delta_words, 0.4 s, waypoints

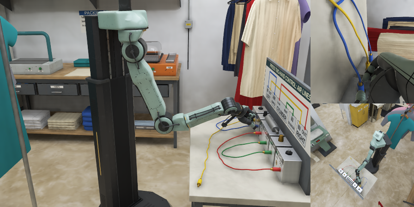R 539 660 1452, 77 63 -9, 11 0 99, 14, tips 22 33 129, 23 79 130, 9 52 83, -13 49 74. Base. Camera 707, -1 34 94, 100 2 0

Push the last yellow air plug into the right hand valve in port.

R left 9 up 15 near 6 cw 1 close 1t500501500i500500500m499501507r500500505 B500500500
